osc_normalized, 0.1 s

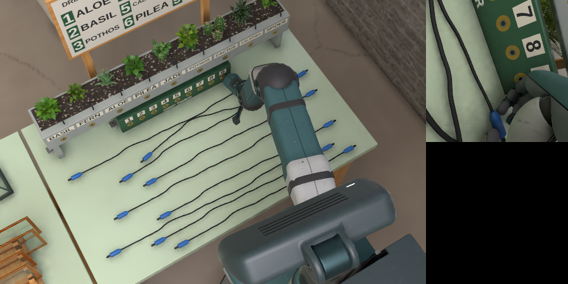R 659 -185 -2, 10 -40 -91, 98 21 2, 13, tips 17 27 106, 17 67 107, 6 44 74. Base. Camera -135 363 1684, 36 -20 -91, -50 -87 -1

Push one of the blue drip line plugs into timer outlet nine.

[0.000, 0.000, 0.000, 0.000, 0.000, 0.000, 0.87, 0.002, 0.016, -0.001, 0.000, -0.016, -0.001, 0.000, 0.000, 0.000, 0.000, 0.000, 0.000]
